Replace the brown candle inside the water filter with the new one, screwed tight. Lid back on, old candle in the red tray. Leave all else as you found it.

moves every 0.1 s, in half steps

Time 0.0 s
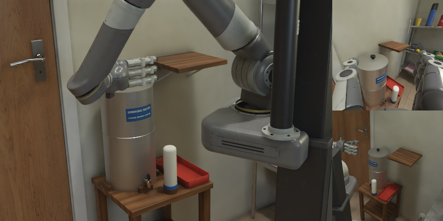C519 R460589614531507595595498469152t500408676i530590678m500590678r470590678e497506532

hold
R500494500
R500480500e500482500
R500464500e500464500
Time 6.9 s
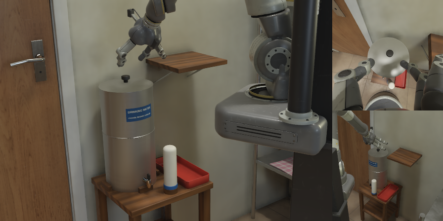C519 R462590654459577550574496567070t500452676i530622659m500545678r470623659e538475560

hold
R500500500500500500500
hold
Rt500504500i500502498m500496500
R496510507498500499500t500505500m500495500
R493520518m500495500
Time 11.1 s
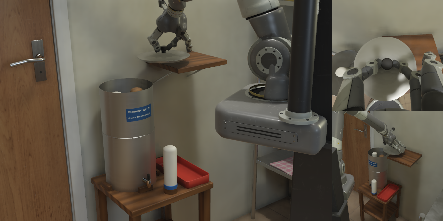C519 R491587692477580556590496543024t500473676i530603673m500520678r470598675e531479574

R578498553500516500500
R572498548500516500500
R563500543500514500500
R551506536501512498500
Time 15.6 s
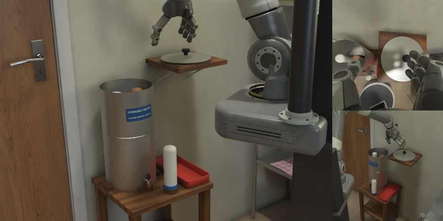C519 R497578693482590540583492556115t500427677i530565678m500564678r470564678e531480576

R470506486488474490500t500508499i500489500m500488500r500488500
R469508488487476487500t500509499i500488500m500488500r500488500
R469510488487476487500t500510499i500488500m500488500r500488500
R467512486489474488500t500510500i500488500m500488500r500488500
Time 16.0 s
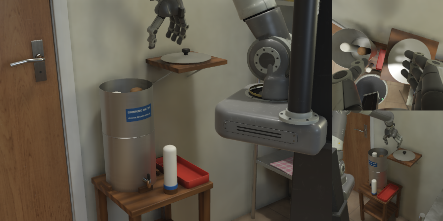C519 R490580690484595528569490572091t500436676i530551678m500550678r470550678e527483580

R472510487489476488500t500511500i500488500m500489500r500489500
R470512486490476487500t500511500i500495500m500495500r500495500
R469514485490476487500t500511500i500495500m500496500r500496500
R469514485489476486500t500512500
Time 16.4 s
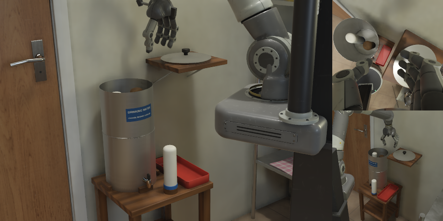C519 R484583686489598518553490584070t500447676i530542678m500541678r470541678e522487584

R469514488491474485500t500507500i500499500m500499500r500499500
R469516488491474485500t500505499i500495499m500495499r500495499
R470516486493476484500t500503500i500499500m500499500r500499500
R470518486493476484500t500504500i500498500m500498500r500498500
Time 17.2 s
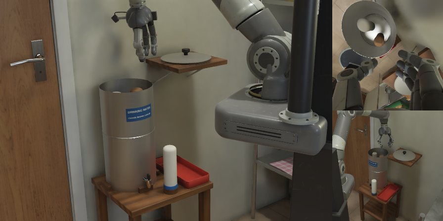C519 R471590680509599507515492598053t500460675i530536678m500536678r470537677e509498590

R469522485495476483500r500502501
R470524486497476482500i500501500
R469524485497476482500
R469524485497476482500
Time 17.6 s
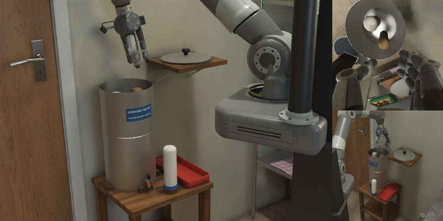C519 R465595677520598507498494600056t500459675i530539678m500539678r470539678e501504591

R471526484500476482500
R471526484500476482500
R470526483498474483500
R470526486498476483500
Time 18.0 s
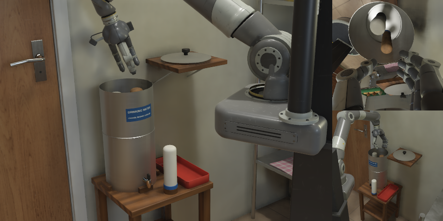C519 R458601673533594511476497597056t500459675i530539678m500539678r470539678e494512590

R475522487500480484500
R480516489499486489500
R491508495499492494500
hold
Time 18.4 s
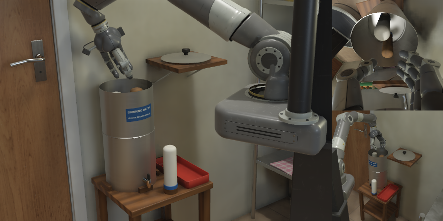C519 R454605671540591515465500594056t500459675i530539678m500539678r470539678e490517589

hold
hold
Rt500498500i500491500m500502500r500490500
hold
Ri500491500r500491500
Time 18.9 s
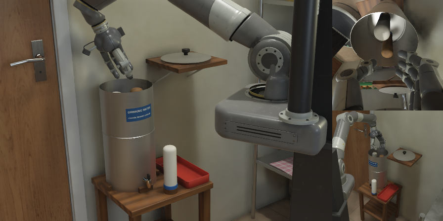C519 R454605671540591515465500594058t500458675i530533678m500540678r470533678e490517589

hold
hold
hold
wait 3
R506514502
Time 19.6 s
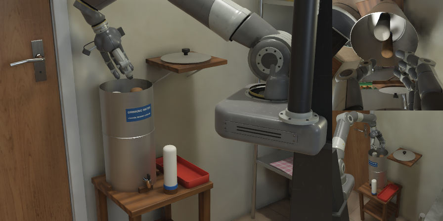C519 R454605671540591515465500594059t500458675i530529678m500541678r470529678e490517589

R515532504
R521546506
R522550508
R521550506
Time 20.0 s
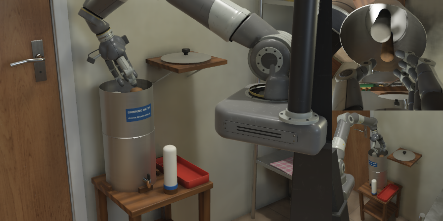C519 R458614672540591514465501594059t500458675i530529678m500541678r470529678e489518590

R519544505
R516538505
R516532505
R512524504
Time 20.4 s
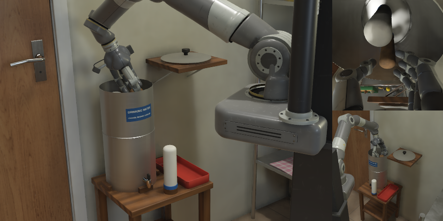C519 R461623673540591514465501594059t500458675i530529678m500541678r470529678e489520592

R507518504
R504510501
hold
hold
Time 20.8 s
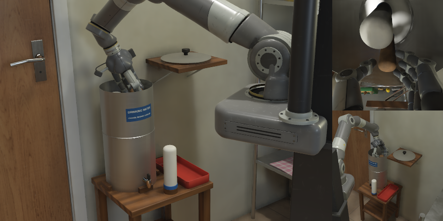C519 R462625674540591515465500594059t500458675i530529678m500541678r470528678e489521592

hold
hold
R502498501r500501500
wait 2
Rt500504500i500496500m500496500r500496500
Rm500495500r500495500
Ri500495500
Rt500504500i500495500m500495500r500495500
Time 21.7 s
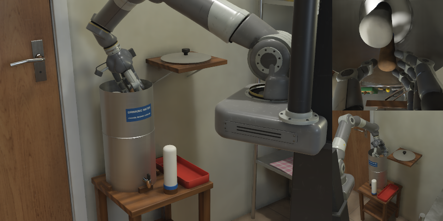C519 R463625674540591515465500594054t500460675i530526678m500537678r470525678e489521592

Rt500504500i500496500m500495500r500495500
Rt500504500i500495500r500495500
Rt500504500i500495500m500495500r500495500
Rt500499500i500501500m500500501r500495500
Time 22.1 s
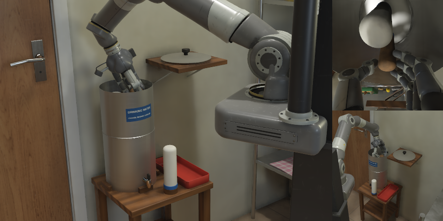C519 R463625674540591515465500594046t500463676i530521678m500533678r470519678e489520592

Ri500501500r500495500
Rm500501500r500495500
Rr500495500
Rr500495500
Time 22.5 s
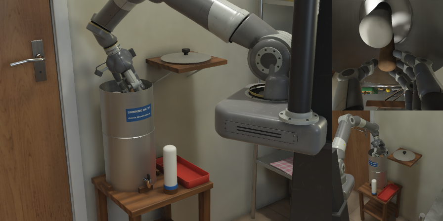C519 R463625674540591515465500594048t500462676i530522678m500533679r470514678e489520592

Rr500494500
Rr500493500
Rt500504499i500497499m500497499r500497498
Rt500511498i500494498m500493499r500494497
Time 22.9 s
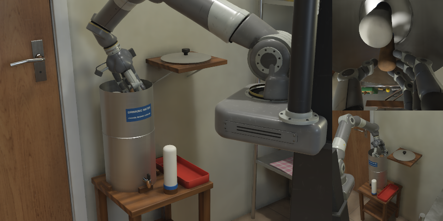C519 R463625674540591515465500594047t500463675i530522678m500533678r470511679e489521592

Rt500516496i500491497m500491498r500492495
Rt500519495i500490497m500490498r500489495
Rt500516496r500490496
Rt500516496m500490498
R500500500500496500500
R501500498500490500500t500519495i500489497m500489498r500489496
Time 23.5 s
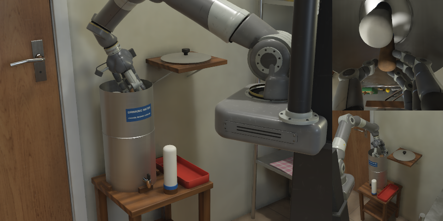C519 R463625674539591515464500593043t500465675i530520678m500531678r470510678e489520592

R500500497500484500500t500518495i500490497r500490496
R501500498500478500500t500520494i500488496m500488496r500490495
R501500498500472500500t500522493i500487495m500486496r500488494
R501500498501472498500t500523492i500486495
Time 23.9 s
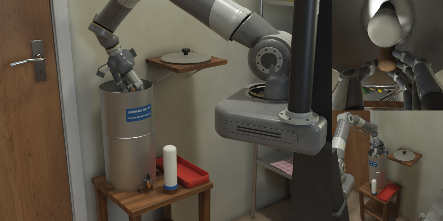C519 R463625674536591521450500586043t500465675i530520678m500531678r470510678e491516590

R501500498501472498500t500523493m500486496r500488495
R501500498498470499500
R501498498498470499500
R501500498500472500500
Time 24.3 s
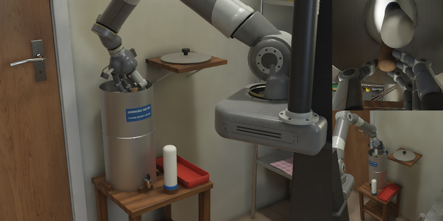C519 R463625674531591528433500574042t500466675i530520678m500531678r470510678e493511587

R501500498501474498500
R501500498500474497500
R501500498498476499500
R503500497500480500500
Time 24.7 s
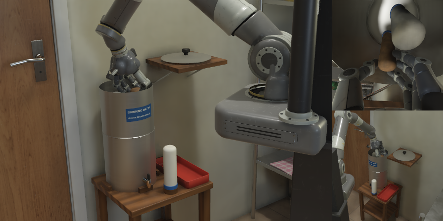C519 R463625674525591534420500559042t500466675i530520678m500531678r470510678e496507586

R503500497501482498500
R501500498501486498500
R503500500498490499500
hold
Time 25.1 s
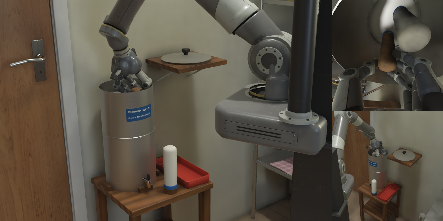C519 R463625674521591536413500550042t500466675i530520678m500531678r470510678e498504585

hold
R501500498501500498500t500518495i500489496m500489497r500491496
Rt500506499i500496499m500496499r500497499
Rt500499500i500501500m500501500r500501500
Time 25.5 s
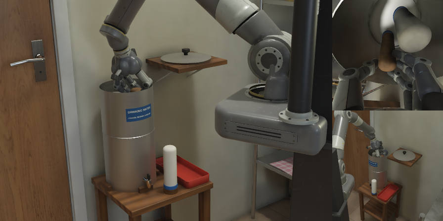C519 R463625673520591537413500549044t500465675i530521678m500532678r470511678e498504585

Rt500498500i500502500m500502500r500502500
Rt500497500i500503500m500503500r500503500
Rt500496500i500504500m500504500r500504500
R500500500t500490500i500515500m500509500r500511499
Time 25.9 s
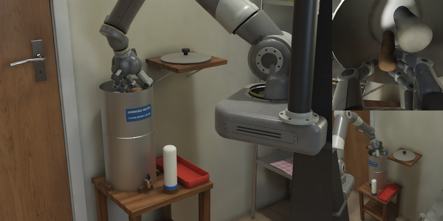C519 R463625673521591537413500550051t500462675i530524678m500536678r470513678e498504585

Rt500493501i500518500m500506500r500521499
Rm500502500r500531498
Rt500496501i500505500m500497500r500519500
R503498500i500499500r500508500
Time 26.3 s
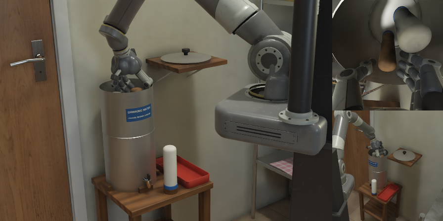C519 R463625673521591536413500549059t500457676i530540678m500539678r470540677e498504585

R503492500t500497500r500499501
R503482500t500497500
R502472501
R499466502t500500499
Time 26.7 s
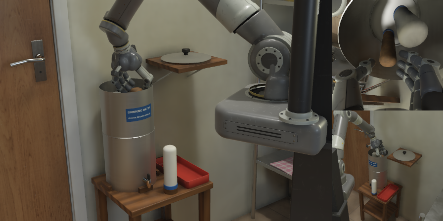C519 R463621673521591537413500549060t500454676i530538678m500538678r470538678e499503584

R500462500t500504500
R500462500t500506500
R500468500
R499476502
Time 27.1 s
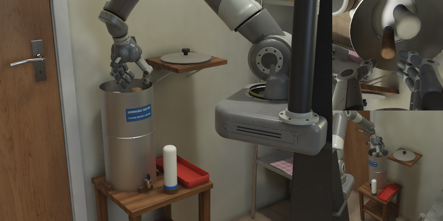C519 R463613673521591537413500549055t500459676i530538678m500538678r470538678e502499583

R500486500
hold
hold
hold
hold
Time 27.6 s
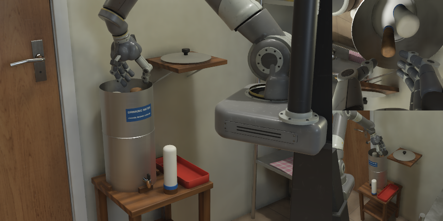C519 R463612673521591537413500549054t500460676i530538678m500538678r470538678e503499583

R499496502495516509500t500504500i500496500m500495500r500496500
R499494504488536518500t500512500i500488500m500488500r500488500
R504490508480560530500t500512500i500488500m500488500r500488500
R505486509476578539500t500512500i500488500m500487500r500488500
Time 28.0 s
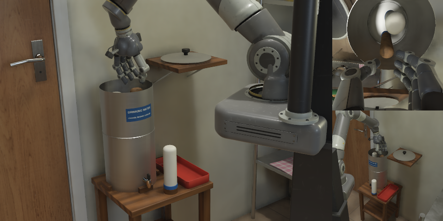C519 R463610674515597521436494576034t500470676i530528678m500527678r470528678e505499588

R506486508478590539500t500512500i500488500m500487500r500488500
R505488507482596534500t500512500i500488500m500488500r500488500
R502494504491602524500t500503499i500498499m500498499r500498499
R503496503496604512500t500511496i500494498m500494498r500494498
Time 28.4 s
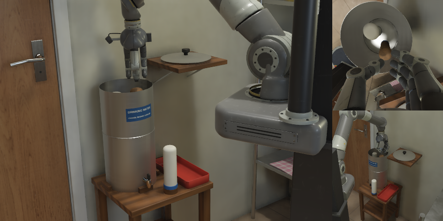C519 R464609675502600505507495600014t500479676i530518678m500517678r470518678e508500593

R500498497498604506500t500503500i500499500m500499500r500499500
R500500500499606502500t500509497i500494499m500494499r500494499
R502502501500606500500t500515494i500491497m500491497r500491497
R500504500501604498500t500499501i500501500m500499500r500501500
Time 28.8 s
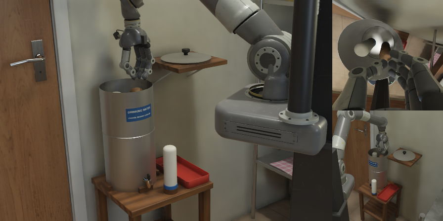C519 R464609675503600502578496563000t500490672i530511676m500511676r470511676e502503590

R501508498501604498500t500504499i500498500m500498499r500498500
R500514500500604500500t500494504i500503503m500503502r500503503
R500520500500600500500t500500501i500500501m500500501r500500501e460536488
R500524500500592500500t500496502i500501501m500502501r500501501
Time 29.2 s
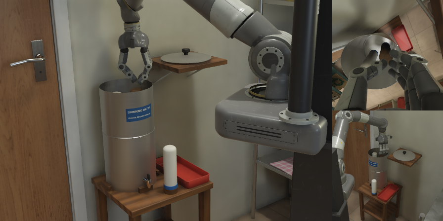C519 R464612675504600499599496490002t500487675i530513678m500513678r470514678e494510587

R498520499500570500500
R500512500500546500500t500497501
R503506500500522500500t500498501
hold
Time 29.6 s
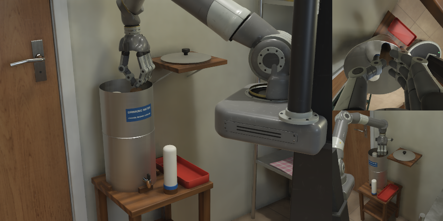C519 R464615674504600498592496461005t500485675i530513678m500513678r470514678e490514586

R500500500
hold
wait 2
R500510500
R500520500
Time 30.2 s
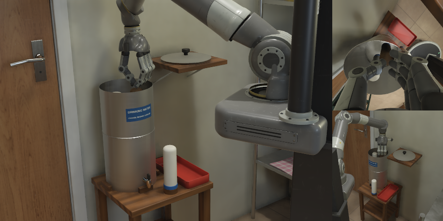C519 R464615674504600498592496461006t500484676i530513678m500513678r470514678e490515587

R502526501
R502526501500496500500
R503528500500478497500
R503526500500454497500
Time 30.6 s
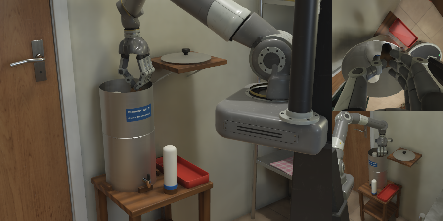C519 R463617675504600500595496468004t500486674i530514678m500514678r470514678e490515587

R506526499498424499500t500497502
R506526499498402499500t500499501i500499500r500499500
R506526499498394496500t500502500i500498499m500499500r500498499
R507526501498392496500t500504499i500497499m500498500r500497499
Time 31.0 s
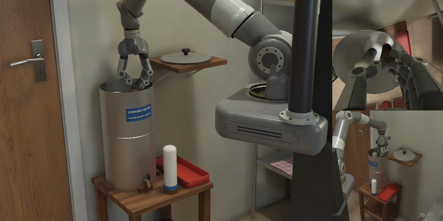C519 R463617675503600502594497534004t500486674i530513678m500513677r470513678e495510589

R507526501500392497500r500497499
R509526502500390497500t500505498m500497499
R507526504501392496500
R509526505501392496500t500505499
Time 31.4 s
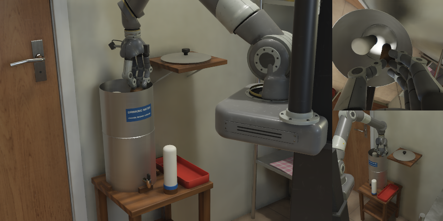C519 R463617674500600504539496592003t500486674i530511677m500513677r470510677e503504594

R508524506501392498500t500506499i500499500r500499500
R509524508501392498500t500507498i500498499m500497499r500498499
R506524508501392498500
R504524508503392500500m500498500
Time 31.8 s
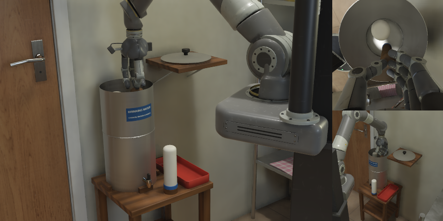C519 R463617674498600503459497591000t500488673i530509676m500511676r470509676e511501599

R502524510503392500500
R501524508503392500500
R499524507502392501500
R496522505500394503500
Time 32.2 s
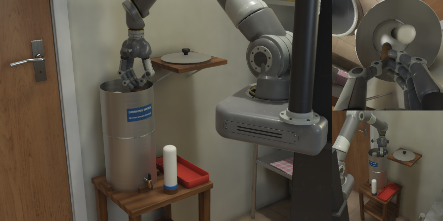C519 R464617674496600501405496532000t500488672i530509676m500509676r470509676e518500605

R496522505499396502500
R495522503500396500500t500504500
R494522501500396500500m500500501
R494522501499398502500
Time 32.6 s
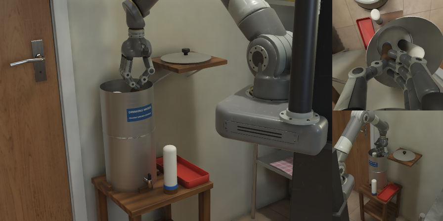C519 R464617675497600499410497456000t500489673i530509676m500510676r470509676e523502610

R496522499499412502500t500503500i500501500m500501500r500501500
R494522498499432502500t500502500
R495508496497458500500m500501501r500501501
R495490496t500501501i500501501
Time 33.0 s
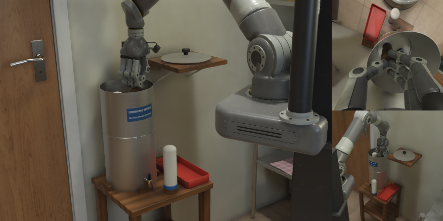C519 R464617675498600497444497417000t500489673i530510676m500511676r470509676e526503614

R495482496499514502500
R500482500499540502500t500495503i500504502m500502501r500504501
R500492500500564500500
R499498502500586500500t500495502r500503501
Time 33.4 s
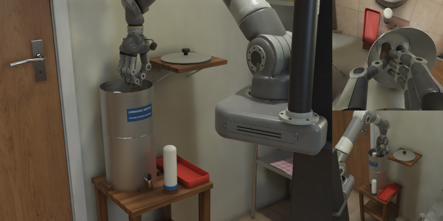C519 R463614674497600497429496430001t500488674i530512677m500512677r470511677e525501611

R498500499500600500500
R500500500500602500500
R500500500500600500500
R502500501500600500500
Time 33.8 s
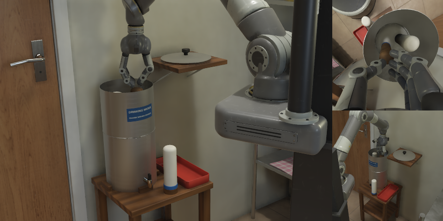C519 R463614675496600500400496507005t500485676i530513678m500513678r470513678e521500606

R502500501500602500500
R500500500500602500500
R500500500501602498500
R500500500501604498500
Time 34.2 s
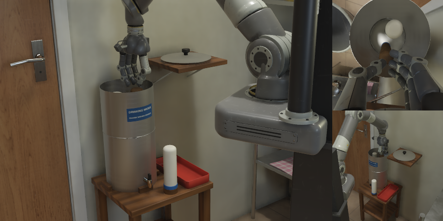C519 R463614675497600503428496569005t500485676i530514678m500513678r470513678e515499601

R500500500500606500500e462508471
R502500501500606500500
R500500500500606500500
R500502500500606500500
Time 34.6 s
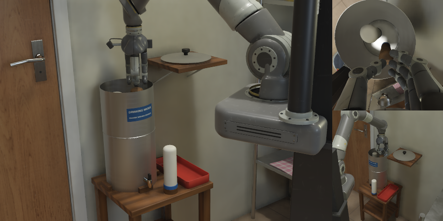C519 R464614675500600504512496599005t500485676i530514678m500513678r470513678e507502595

R501502498501606498500
R501500498501606498500
R500500500500606500500
R500500500500606500500
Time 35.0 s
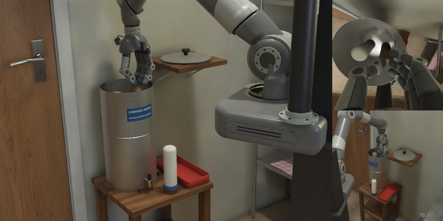C519 R464614675503600502581496559005t500485676i530514678m500513678r470513678e500506591

R500502500500606500500
R501502498500606500500
R501500498500596500500
R500500500500576500500
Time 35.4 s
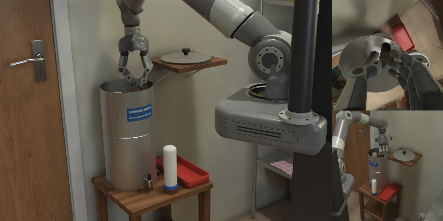C519 R464614674504600499599496483005t500485676i530514678m500513678r470513678e493511588

R500500500500550500500
R500500500500524500500
hold
hold
